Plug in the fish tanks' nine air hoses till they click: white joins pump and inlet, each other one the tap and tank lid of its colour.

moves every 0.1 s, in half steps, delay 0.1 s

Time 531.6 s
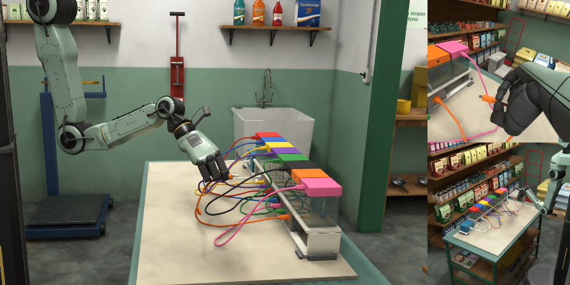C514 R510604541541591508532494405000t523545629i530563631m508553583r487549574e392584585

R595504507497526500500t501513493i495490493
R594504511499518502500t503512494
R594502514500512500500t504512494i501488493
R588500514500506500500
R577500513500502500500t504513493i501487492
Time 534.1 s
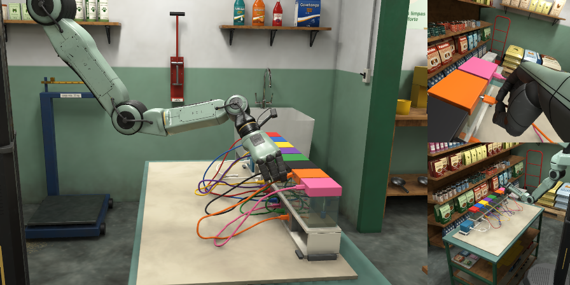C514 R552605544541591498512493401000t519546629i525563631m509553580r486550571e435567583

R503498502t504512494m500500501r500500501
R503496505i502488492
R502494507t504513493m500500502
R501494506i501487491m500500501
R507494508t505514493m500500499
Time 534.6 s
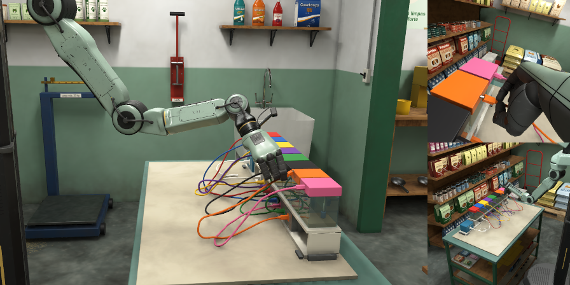C514 R552604545542591498512493401000t519546629i525563631m509553581r486550572e436567584

R536486516i503486491m500500497r500500498
R558482521m500500497r500501497
R531488509500500500500t505512494i502488492m500501497
R479510494t505509496i502490494
R464514487t505507497i502492495m500500501r500500501
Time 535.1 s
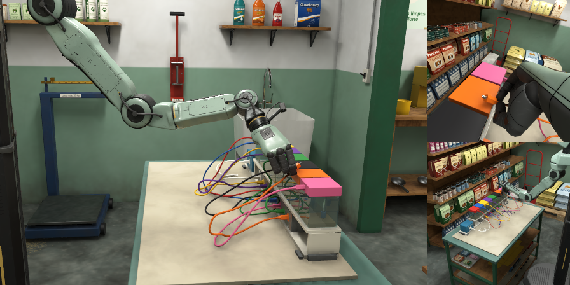C514 R559601547541591498512493401000t518546629i525563632m509554577r486551569e442562585

R472510490t505508497m500499503r500499502
R488504496t504506497i501494496m500499504r500499503
Rt504505498i500495497m500499504r500499503
R502502501r500499503
Rm499500502
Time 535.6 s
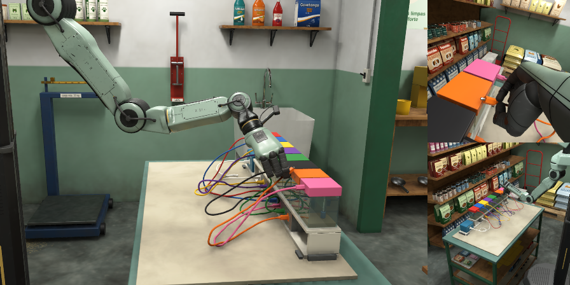C514 R554603546541591498512493401000t518545629i525563632m509552582r486550572e438565584

Rr500500502
Rm500500501
Rm500500501
R498502499
R490502497
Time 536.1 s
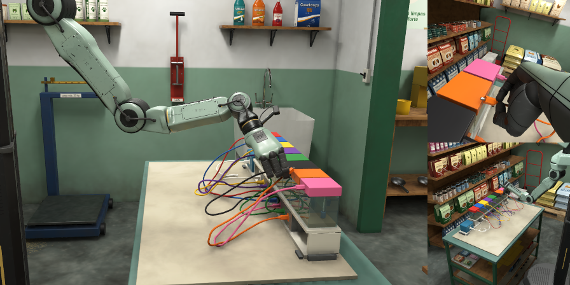C514 R554603546541591498512493401000t518545629i525563632m508552584r486550575e438565584

R479504494
R473510489
R474512487
R485510490
Rt504506498i501494496r500500499
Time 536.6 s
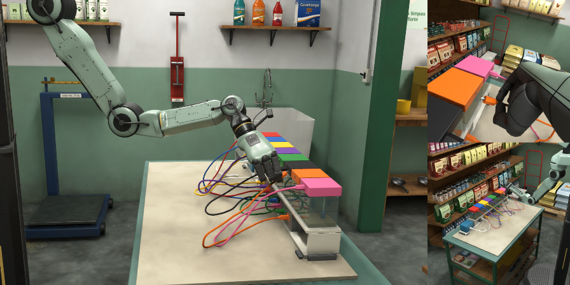C514 R548605543541591498512493401000t518545629i525563632m508552584r486550575e433569583

Rt505507497m500500499
Ri502493495
R500500500499502502500t505508497i502492495m500500498r500500499
R500500500498508509500r500500498
R501500498499514517500t504506498i500494496
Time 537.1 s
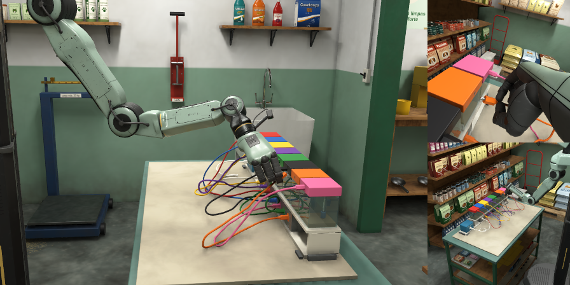C514 R548606543540592497511493401000t519546629i526563632m508552582r486550573e432569583

R507500498498520522500t504505498i500495497m500500501r500500501
R508502499497522526500m500500502
R507500498497520526500r500500502
R504498498497518520500m500500502
R501496498498510512500r500499501
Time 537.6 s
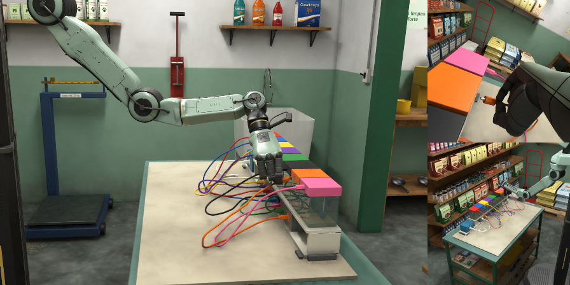C514 R549606542519598490494491401000t518546629i525563632m508552583r486550574e448557584

R500496500r500499501
hold
hold
R506500502
R513502503
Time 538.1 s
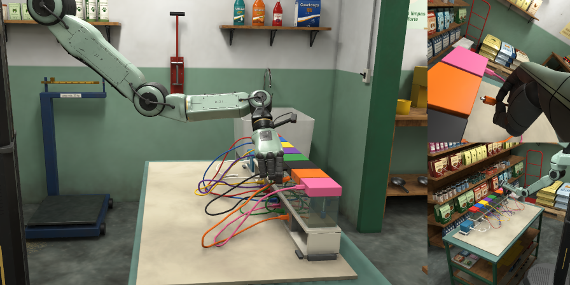C514 R549606542515598489492490401000t518546629i525563632m508552584r486549575e452552585

R513500503
R509498502
R507498501
R507498501
hold
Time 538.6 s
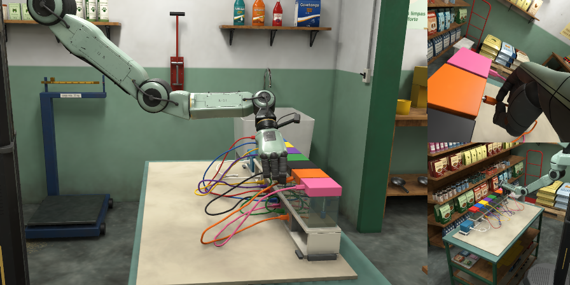C514 R551606542515598489492490401000t518546629i525564632m508552584r486549575e455549585

hold
hold
R502496504
R501492508m500500501r500500501
R501492508500498497500
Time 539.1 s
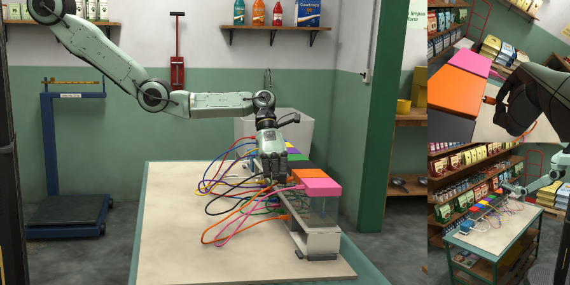C514 R551606542515598489492490401000t518546629i525564632m508552584r486549575e455549585

R499492507501496493500i501494496
R499492507500494490500t504506498
R499492507502490488500t505507497i502493495r500500499
R499492507501488486500i502492495m500501500
R499494504501488483500t505508497m500501499
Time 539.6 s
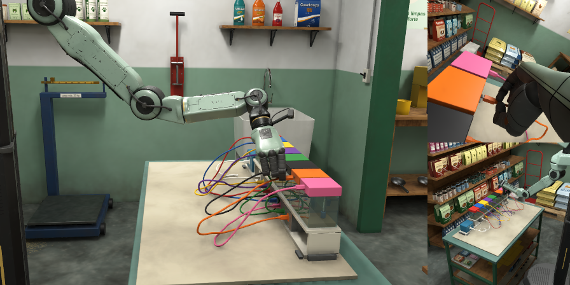C514 R551604544523597491497492400000t518546629i526564632m508552585r486549576e449555585

R500498503502488481500t505508496i501491494
R500500500502488481500t504509496i501490494m500500499
R500500500503488484500r500501499
R500500500502490488500t505510495i502489493
R500500500501494493500t505511495m500500499r500501499
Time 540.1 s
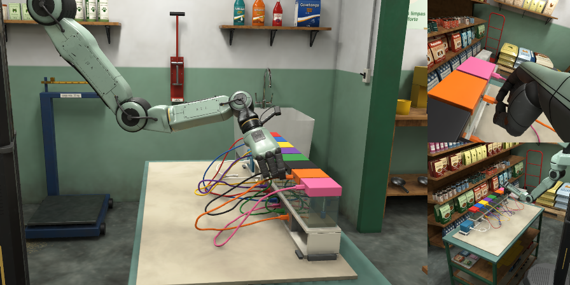C514 R551603545539592496507493400000t518546629i525564632m508553584r486549575e439565585

Ri503488492m500500497r500500498
Rt506512494m500500497r500500497
Ri503487491m500500497
Rt506513494i503486491m500500499
Rt506513493
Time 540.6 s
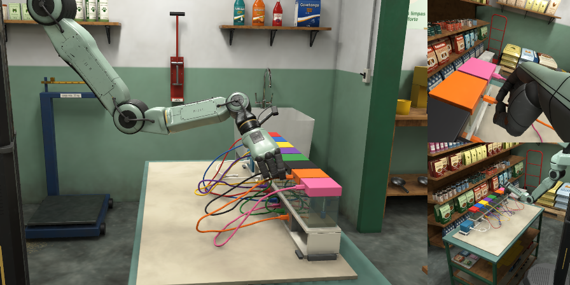C514 R551603545541591497508493401000t518546629i525564632m508553580r486550571e436566584

Rt506514493i503485490
Rm500500501r500500501
Rt506515492i503484489
R527494508t506516492
R563484520t506516491i503483488
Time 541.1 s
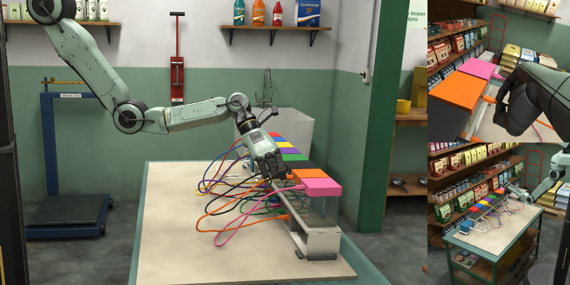C514 R552603545540591497508493401000t518546629i525564632m508553581r486550572e436566584

R555486518t506517491
R518496509i504481487m500500499r500500499
R486510502t506517490
R486508502i504480486
R495502503t507518489
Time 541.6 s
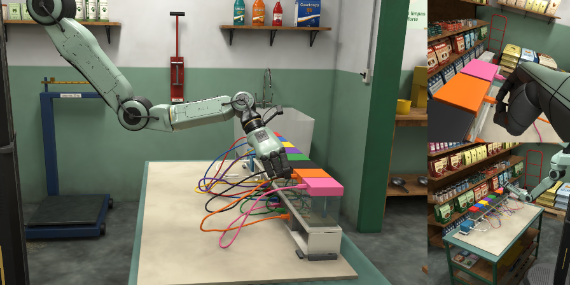C514 R554603545540591497508493401000t518547629i525565633m508553580r486550571e440564584

R503498502t507519489i505479485
hold
Rt507520488i505478484m500500499r500501499
hold
Rt507521487
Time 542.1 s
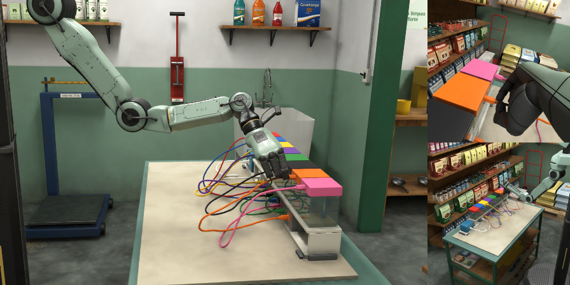C514 R554603545541591497508493401000t518547629i525565633m508553580r486550571e439565584

Ri505477483
hold
Rt508522486i506476482m500501499r500500499
hold
Rt508523485i506475481
hold
Rt508524484i506474480m500500499
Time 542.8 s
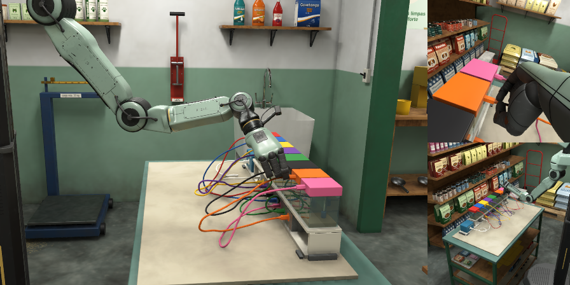C514 R554603545541591497508493401000t518547629i525565633m508554579r486551570e439565584

hold
R503500502500500500500r500501499
R502500501t507516490i504484487m500500502r500500502
Rt505498498i500503495m500499507r500499506
R499500502t504484501i498517498m500498507r500497508
Rt504481502i498520499m500500504r500498508
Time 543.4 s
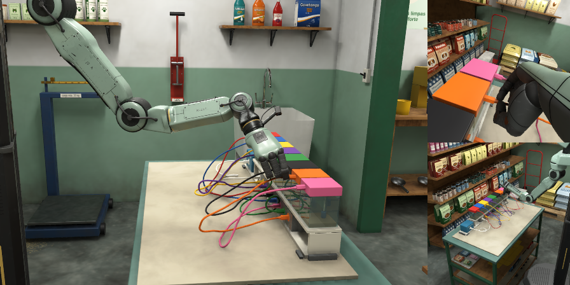C514 R554603545541591497508493401000t520546627i525567629m508553583r486550574e439565584

R493496499t501484503i498515501m500500503
R488490498t500494500i499505500m500500505
R480478499t500499499
R472466500i500499500
R460456499
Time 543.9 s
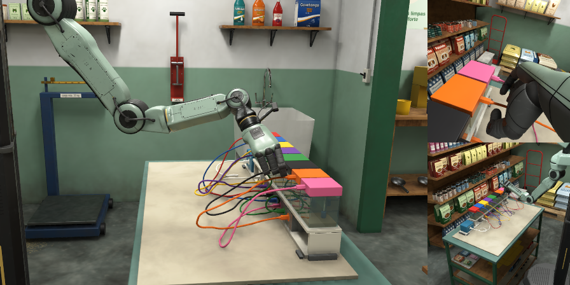C514 R550599545541591497508493401021t522528629i522585630m508552589r486548580e437566584

R450448498
R437444498
R427442498
R418444496
R414450495
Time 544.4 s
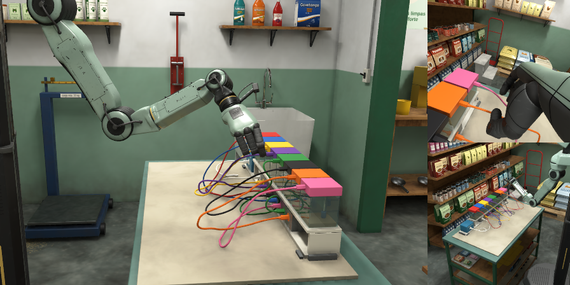C514 R534584545541591497508493401021t522528629i523584630m508552590r486548580e427572584

R418458493
R429468492
R450480496
R468488498
R486496499
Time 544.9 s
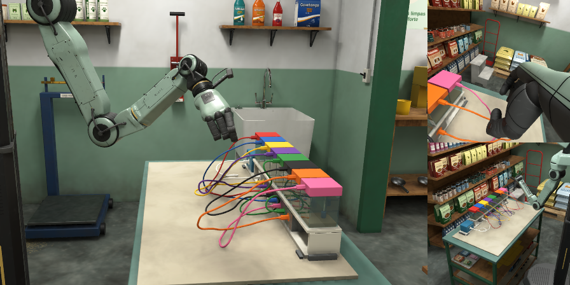C514 R515575543541591497508493401021t522528629i523584630m508552590r486548580e417577584

hold
hold
hold
hold
hold
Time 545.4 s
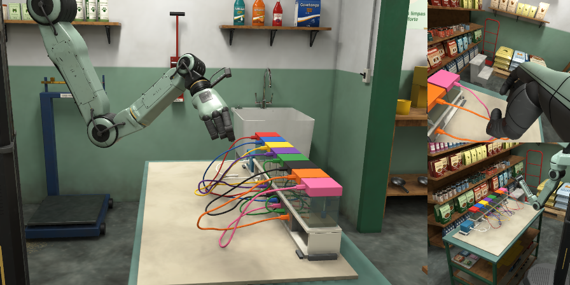C514 R514575543541591497508493401021t522528629i523584630m508552590r486548580e416578584

hold
hold
hold
hold
hold
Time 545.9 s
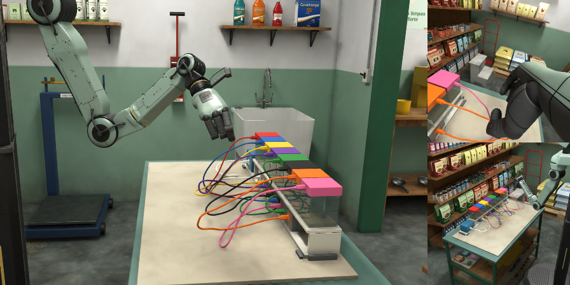C514 R514575543541591497508493401021t522528629i523584630m508552590r486548580e416578584

done
